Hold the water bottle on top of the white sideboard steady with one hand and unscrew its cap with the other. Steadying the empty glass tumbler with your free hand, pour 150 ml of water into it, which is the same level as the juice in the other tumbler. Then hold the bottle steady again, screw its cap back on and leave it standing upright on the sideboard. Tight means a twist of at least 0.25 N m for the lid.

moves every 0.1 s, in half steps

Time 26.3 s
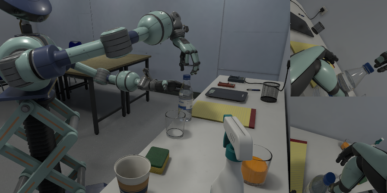C520 R545551468500600500547500412058t515511625i524583625m507584625r490540566e473516432 L538578488532500405405498468096t515512623i521394624m504394625r487393622e428581569

hold
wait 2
L501508488
L508516475
R494500498 L515524455
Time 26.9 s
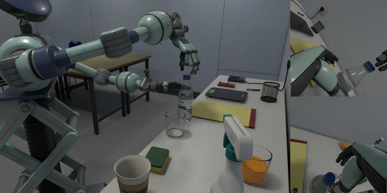C520 R545551468500600500547500412058t515511625i524583625m507584625r490540566e473516432 L539579485532500405405498468096t515512623i521394624m504394625r487393622e429582566

L520526441
L519522433
L517514435t500499501i500501501m500502500r500502500
L512506443t500496501i500505501m500505500r500505500
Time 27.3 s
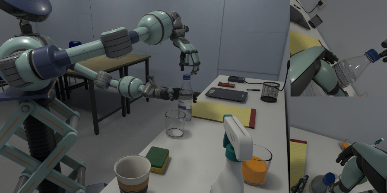C520 R546551467500600500547500412058t515511625i524583625m507584625r490540566e473516432 L544584473532500405405498468096t515512623i521395624m504394625r487394622e433583551

L510502451r500505500
L505500462t500494501i500505501m500505500r500505500
L502498474t500494501m500501500r500504500
L497498488t500488502i500506501m500502500
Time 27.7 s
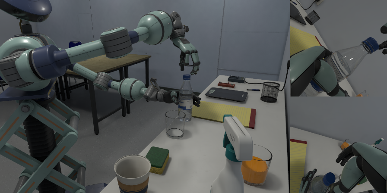C520 R545551467500600500547500412058t515511625i524583625m507584625r490540566e473516432 L547585465532500405405498468090t515505625i521401626m504400625r488400622e435582543

Lt500483502i500510501m500503500r500504500
hold
Lt500506498i500496499m500501500r500501500
Lt500509498m500503500r500502500
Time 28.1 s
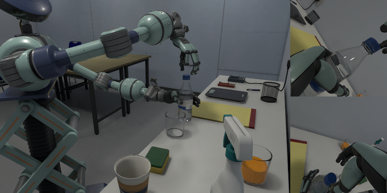C520 R545551468500600500547500412058t515511625i524583625m507584625r490540566e473516432 L547584465532500405405498468071t515492626i521408626m504402625r488404622e435582542

Lt500508499i500498499m500501500r500504500
Lt500495500i500507500m500503500r500505500
Lt500487501i500511501m500503500
Lt501481500i500512501m500506500
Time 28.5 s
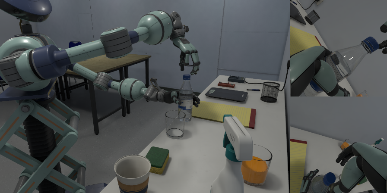C520 R545551468500600500547500412058t515511625i524583625m507584625r490540566e473516432 L547584465532500405405498468072t515494625i521409626m504405625r488408622e435582542

Lt501482500i500510501m500505500
Lt501482497i500513499m500510499r500501500
Lt501483496i500515498m500513499r500505500
Lt499514499i500497499m500505500r500507500
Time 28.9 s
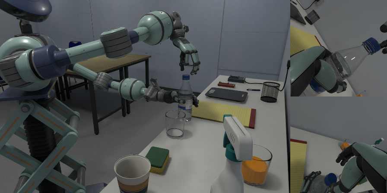C520 R545551468500600500547500412058t515511625i524583625m507584625r490540566e473516432 L547584465532500405405498468040t516475624i521422625m504416625r488410622e435582542

Lt498521500i500492500
Lt498523500i500490500
Lt499508500i500494499
Lt500498500
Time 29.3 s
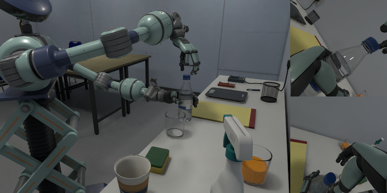C520 R545551468500600500547500412058t515511625i524583625m507584625r490540566e473516432 L547584465532500405405498468065t515495624i521414625m504416625r488415622e435582542

Lt500497500i500499500m500502500r500502500
Lt501495500i500502500m500505500r500505500
Lt500493500i500502501
Lm500505500r500505500
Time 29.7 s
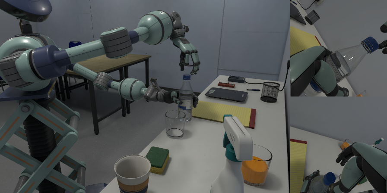C520 R545551468500600500547500412058t515511625i524583625m507584625r490540566e473516432 L547584465532500405405498468058t515490624i521413625m504420625r488419622e435582542

Lt500495500m500505500r500505500
Lt500496500r500505500
Lt500496500m500503500
Lt500496500
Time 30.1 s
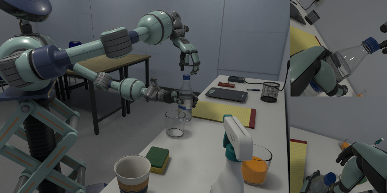C520 R545551468500600500547500412058t515511625i524583625m507584625r490540566e473516432 L547584465532500405405498468049t515484624i521414625m504425625r488424622e435582542

Lt500500501m500499500r499500500
Lt500495500i500504500m500501500
Lt501487498i500509500m500504499
Lt502478495i500513499m500507498
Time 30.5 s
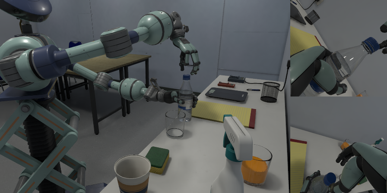C520 R545551468500600500547500412058t515511625i524583625m507584625r490540566e473516432 L547584465532500405405498468041t515478624i521417625m504426625r487424622e435582542

Lt502482495i500511499r501500500
Lt500490498m500506500r501502500
Lt500495500m500503501r501505500
Lt500488498i499511499m500505500r500505500
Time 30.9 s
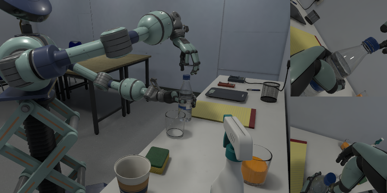C520 R545551468500600500547500412058t515511625i524583625m507584625r490540566e473516432 L547584465532500405405498468028t516471622i521424625m504433624r488426622e435582542

Lt501485496
Lt501481495i500511499m500506499r500503499
Lr500503499
Lm500506498
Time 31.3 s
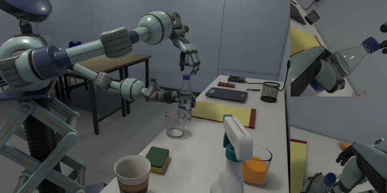C520 R545551468500600500547500412058t515511625i524583625m507584625r490540566e473516432 L547584465532500405405498468023t515470622i521427624m504435624r488429621e435582542

hold
hold
hold
hold
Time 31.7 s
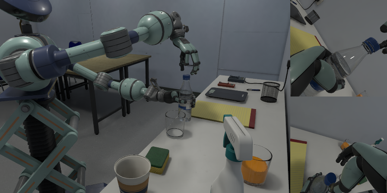C520 R545551468500600500547500412058t515511625i524583625m507584625r490540566e473516432 L547584465532500405405498468023t515470623i521427624m504436624r488430621e435582542

hold
hold
hold
L494500498
L494502498
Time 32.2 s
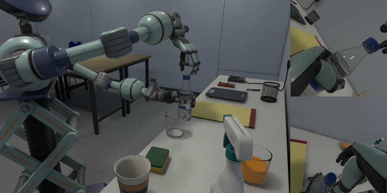C520 R545551468500600500547500412058t515511625i524583625m507584625r490540566e473516432 L547584465532500405405498468023t515470623i521428624m504436624r488430621e435582542

hold
L492504497
hold
L494504498
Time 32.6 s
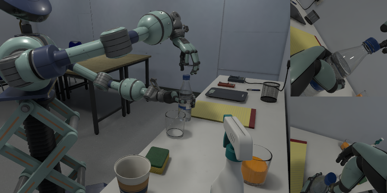C520 R545551468500600500547500412058t515511625i524583625m507584625r490540566e473516432 L547584465532500405405498468023t515470623i521427624m504436624r488430621e435582542

hold
L494504498500500502500
hold
hold
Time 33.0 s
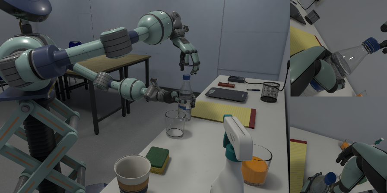C520 R545551468500600500547500412058t515511625i524583625m507584625r490540566e473516432 L547585465532501405405498468023t516470623i522428624m504436624r488430621e435582542

R492502503
R489506507t500501500i500498500m500498500
R489514509t500505500i500495500m500495500
R489520507t500508500i500491500m500491500 Lt501484496i499508499m500506498
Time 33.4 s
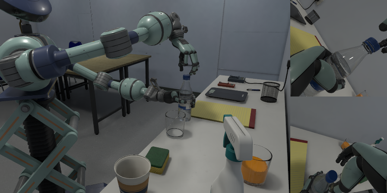C520 R545551469500600500547500412057t515511625i524583625m507583625r490540566e473516433 L547584465532501405405498468023t516470623i522428624m504436624r488430621e435582542

R492526503t500510500i500490500m500490500e502516528
R494528500t500509499i499495500m500495499r500500499
R496522498t500499500i500499500m500499500r500500501
R494514500t500499500i500498500m500498500r500500501
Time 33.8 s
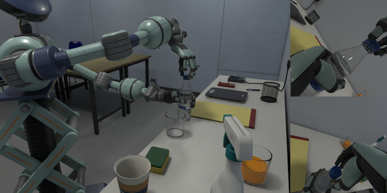C520 R544557470500600500547500412037t515521624i524573625m507574625r490540566e473518432 L547584465532501405405498468023t516470623i521428624m504436624r488430621e435582542

R494508500t500502500i500494500m500494500
Rt500508500i500491500m500490500
Rt500511500i500495500m500495500r500500499
Rt500504500i500502500m500495500 Lt500484495m501506497
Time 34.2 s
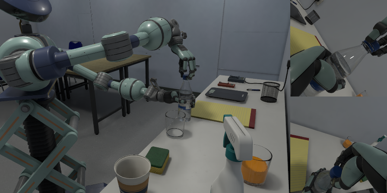C520 R544558470500600500547500412027t515525625i524568626m507566625r490540567e473519432 L547585465532501405405498468023t516470623i521428624m504436624r488430621e435582542

Rt500505499i499496499m500497499
Rt502520493i498486496m499489495r500500498
Rt502528490i498483496m499486494r500500497
Rt502526490i498485496
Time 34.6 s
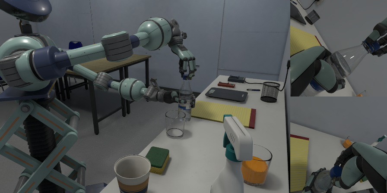C520 R544558470500600500547500412023t515527624i524567625m506565625r490540564e473519432 L547585465532500405405498468022t516470622i521428624m505437623r488430621e435582542

Rt502526491i498485496m500486495r500500497
R494498498500498500500m500487495r500500497
R496498498500484500500t502524492
R496498498500470500500t502523492i498487496m499488495r500500497
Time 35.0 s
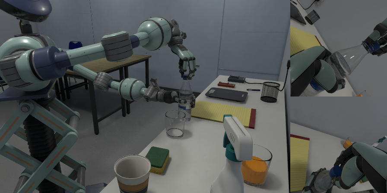C520 R544558470500600500551500414023t516527624i524566626m507564625r490540561e473519430 L547585465532500405405498468022t516470622i521428624m505437623r488430621e435582542

R496498498500458500500m499489495 Lt499485496
R496498500500452500500t500524492r500501497
R498496500500448500500t498526491i498485496
R498496500500442500500i498484495m500490496r500501498e499502464
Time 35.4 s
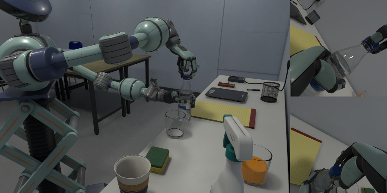C520 R544558470500600499575500434022t520527624i524567626m506562624r490541558e473519420 L547585465533500406406498467022t516470622i521428624m505437623r488430621e435582542

R498496500502432498500t496526491m500492497r500501499
R498496498502422498500t494524491r500501499
R498496498500408500500t491523492i499484495m500495498r500501499 Lt497485496
R498494500498398500500t488522492m501498499r500501499e490522445
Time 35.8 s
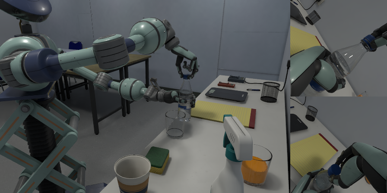C520 R544558469500600500599500483019t520529624i523569626m505557623r490542556e471520405 L547584465533500406406497467021t517469622i521428624m505437623r488430621e435582542

R496494500500400498500t492520493m501500500e491516457
R496496502502406498500t500514496i499482495m500496499
R496498502500412500500t506505499i499490497m500497499
R498498502500414500500t505499502i500494499 Lt500485496i500505500
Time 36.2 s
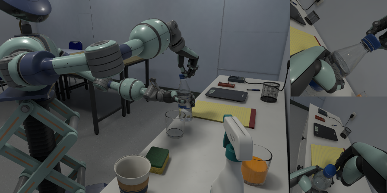C520 R544558469500600499588500548000t513545619i523558624m506556623r490543556e469524395 L546584465533500406406499467021t513470622i521430624m505438623r488428621e435583542

R496498502500416500500t503497502i500497500m500499500
R494498502502416500500t501494503i500498500m500500501
R492500501500416502500t500493503i500499500m500502502
R490502501500418502500t500489504i501504501m500507503r500498507 Lt504485496m499505498
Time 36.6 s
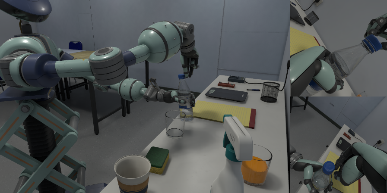C520 R545557469501600500545500589002t515540622i523559625m506555623r490543556e471529400 L546584465533500406406500467021t512470622i522430625m505438623r488428621e435583542

R488504503500424502500t500491502i501505501m500507502
R488504503500446502500
R486504503498472502500i501503500r500499505
R486504499498492502500
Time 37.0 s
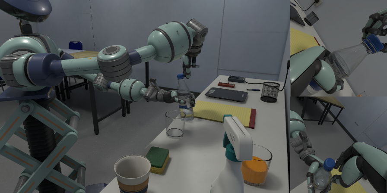C520 R545557470501600500508499600016t515532624i523562625m506562625r490541563e474529410 L546584465533500406406500467021t512471622i522431625m504438622r488427621e435583541

Ri502502500 Lt505484496i499503499r500504499
Rr500500501
hold
R494500500500500500500 L494498500500500500500
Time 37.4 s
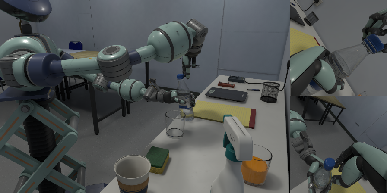C520 R545557469501600500508499600017t515531624i524563625m506562625r490540566e474529410 L546584465533500406406501467021t513470622i521431624m504438622r489427621e434583541

L494498500t506484497r499503500
Ri501499501
hold
Ri500499500
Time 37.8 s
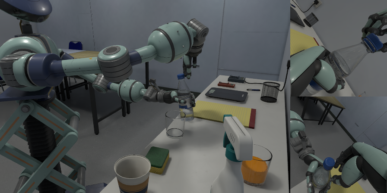C520 R546557469502600501508499600017t515531624i524564626m506562625r490540566e474529410 L546584465534500406406502466021t515470623i521430624m504438623r488427621e434584541

Rt500497501i500502500m500503500
R490500497t500493500i500507499m500507500
R492498495498502502500t500490500i501512499m500510500
R494492496498504504500t500489500i501515499m500511500 Lr500504499
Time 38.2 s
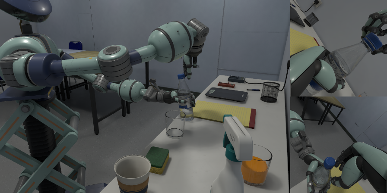C520 R546557469502600501509499600028t515525624i524569625m506569625r490540566e474529410 L547584465534500406406502466021t516470623i521429624m504438623r488427621e434584541

R494486498498506504500t500488500i501517499m500511500
R492478497498508504500t500488500i500518499m500511500
R492476495498516502500i499509500 Lt500491498i500503500m500503499r500502500
R494478498500532502500i499499501 Lt499499500i500501500m500501500r500500501
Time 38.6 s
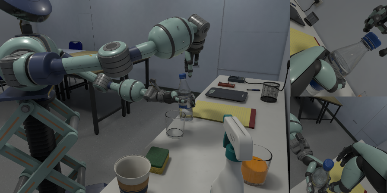C520 R547553468500600499515501599059t515512624i524589624m506582625r490540566e474526411 L547584465533500406406501467021t517469623i520428624m504438623r488428621e434584541

R494484500500552500500 Lt499501500i501500500m500499500r500499500
R494490500500570500500i500495501 Li500499500r500499500
R492492499502580500500e490492467 Lt500499500m500499500r500498500
R492494501502584500500i500499500 Lt501499500i500499500m500499500
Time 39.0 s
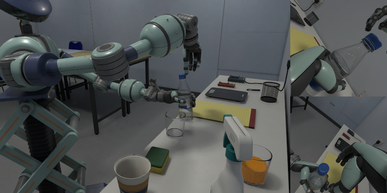C520 R547551468499600499558501582058t515510624i524584626m506583625r490540566e471525400 L547584465533500406406501467027t516474623i521426624m504436623r487426621e434583541

R490496503502584500500 Lt501502500i500497500m500496500r500495500
R492498503502586500500 Lt501509500i500492500m500486501r500493500
R492498501502588500500 Lt500516501i500487501m500481502r500490500
R492496503502588500500e510474551 Lt500521500i500482500m500483501r500489500
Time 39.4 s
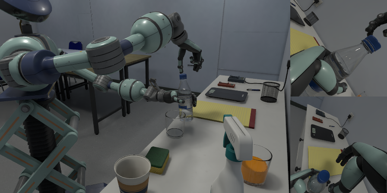C520 R546551468500600499594501533058t515510624i524583626m506583625r490540566e469520398 L546584465533500406406501467046t516482624i521418625m504423624r487419621e434583541

R492496503500588502500 Lt499515500i500486500m500487501r500488500
R492498503500588502500 L494500500t499510500i501488500m500490501r500490500
R492500503500590500500 Li501493500r500494500
R492500501500590500500 Li501496500r500499500
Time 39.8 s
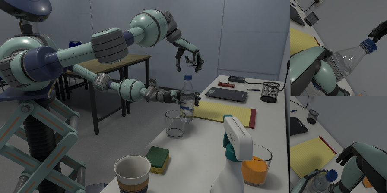C520 R546551469500600499595500470058t515510624i524583626m506583625r490540566e471515410 L547584465533500406406501467079t515498624i521400625m504409626r487406622e434583542

R492500501500588500500e512496613 Lr500501500
R492502501502584502500e505500617 Li500501500
R490500499500576500500 Lr500501500
R490500497500554500500 Li500503501
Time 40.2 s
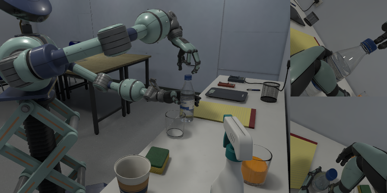C520 R545551469499600500562500421058t515510624i524583626m506583625r490540566e472513427 L547584465533500406406501467080t515499624i522399625m504408626r487407622e434583541

R490500497500532500500
Li499503501
Li499503500
Li499503500
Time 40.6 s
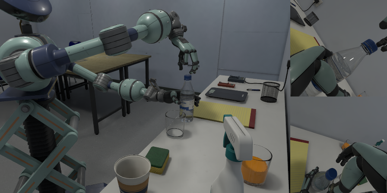C520 R545550469500600500550500413058t515510624i524583626m506583625r490540566e472514432 L546584465533500406406501467079t515499624i521402625m504408626r487407622e434583542

Li500503500
hold
hold
hold
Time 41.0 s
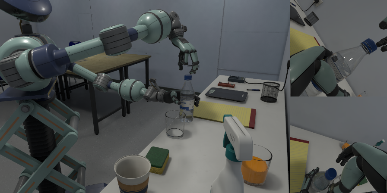C520 R545551469500600499550500413058t515510624i524583626m506583625r490540566e472514432 L547584465533500406406501467077t515499624i521404625m504408626r487407622e434583542

L494498496
L496498494500500502500
L497498492i500500501
L497500490500500504500
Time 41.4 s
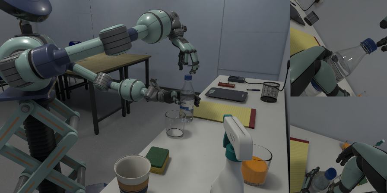C520 R545551469500600499550500414058t515510624i524583626m506583625r490540566e472514432 L547584464533500406406500467078t515499624i521404626m504408626r487407622e435582541

L497500490500502504500
hold
L494500496i500500499
hold
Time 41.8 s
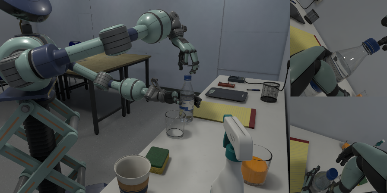C520 R545551469500600499550500414058t515510624i524583626m506583625r490540566e472514432 L548584463532501405405498468078t515499624i521404626m504408626r487407622e436581540

Lt500496500i500496499m500503499r500504500
Lt500494500m500505500r500505500
Lr500505500
Lt500495500m500505500r500505500
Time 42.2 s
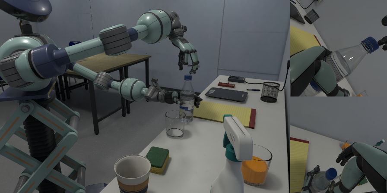C520 R545551469500600500550500414058t515510624i524583626m506583625r490540566e472514432 L548584463532501405405498468073t515494624i521400625m504412625r487412622e436581540

Li500504501m501500500r500501500
Lt501490500i500509501m500501499r500499500
Lt501482499i500513502m500503500
Lt501478497i500513501m500506499
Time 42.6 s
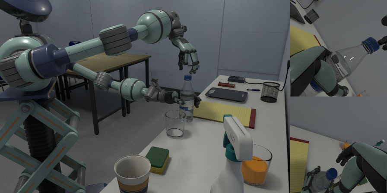C520 R545551469500600500550500414058t515510624i524583626m506583625r490540566e472514432 L548584463532501405405498468058t516484624i521408626m504414625r487412622e436581540

Lt501485498m500504500
Lt499515501i500504499m500499501r500503500
Lt499510502i500491499m500502501
Lm500505500r500507500
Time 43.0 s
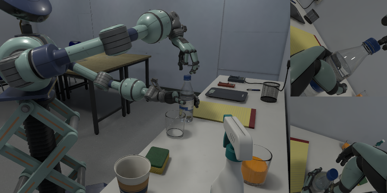C520 R545551469500600500550500414058t515510624i524583626m506583625r490540566e472514432 L548584463532501405405498468053t515484624i521414626m504417626r487414622e436581540

Lt500501500r500509500
Lt500501500m500505500r500505500
Lt500496499i500502500m500501500r500499500
Lt501486498i500508501m500502500r500497500
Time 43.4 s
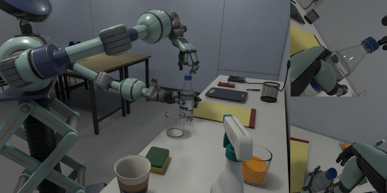C520 R545551469500600500550500414058t515510624i524583626m506583625r490540566e472514432 L548584463532501405405498468054t515484624i521405626m504423625r487420622e436581540

Lt501477496i500513501m500504499
Lt501479495i500512500m500505498
Lt501483495i500512499m500507498
Lt501485496i500512499m500507499r500504500
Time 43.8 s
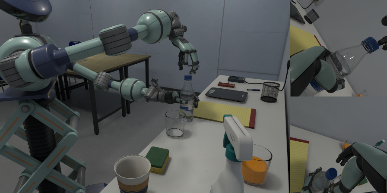C520 R545551469500600500550500414058t515510624i524583626m506583625r490540566e472514432 L548584463532501405405498468032t516469622i521415626m504427624r487418622e436581540

Lt501486496i500511499m500506499r500506500
Lt501486496m500507499r500507500
Lt501486496
hold
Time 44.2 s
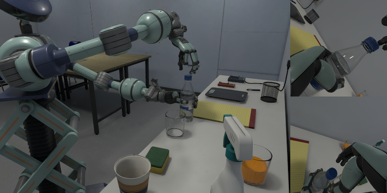C520 R545551469500600500550500414058t515510624i524583626m506583625r490540566e472514432 L548584463532501405405498468025t516466621i521421625m504431624r487424622e436581540

hold
Lr500503499
hold
hold
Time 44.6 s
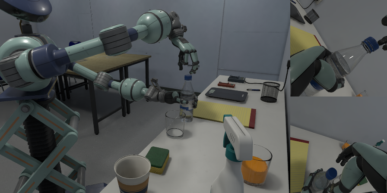C520 R545551469500600500550500414058t515510624i524583626m506583625r490540566e472514432 L548584463532501405405498468024t516466622i521422625m504432624r487425621e436581540

hold
hold
hold
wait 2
L492500497
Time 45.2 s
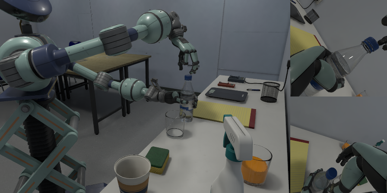C520 R545551469500600499550500414058t515510624i524583626m506583625r490540566e472514432 L548584463532501405405498468024t516466622i521422625m504432624r487425621e436581540

L492502497
L492504497
hold
hold
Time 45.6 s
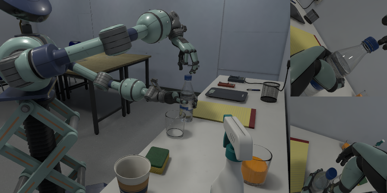C520 R544550469500600499550500414058t515510624i524583626m506583625r490540566e472514432 L547584463532500405405498468024t516466622i521422625m504432624r487425621e436581540

R496506498t500504500i500497500m500496500
R496510498t500507500i500493500m500493500
R498518496t500510500i500490500m500490500
R498522496t500505500i500495500m500495500
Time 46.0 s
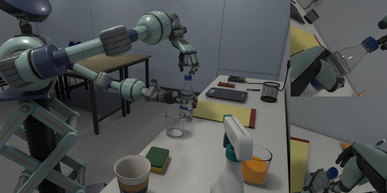C520 R545552469500600499550500414046t515516624i524577626m506576625r490540566e472515432 L547585463532501405405498468024t516466622i521422625m504432624r487425621e436581540

R498526496t500503500i500495500m500495500
R498524496t500503500i500496500 Lt500487496i499505500m500506498
R498520496
R496514498m500498500
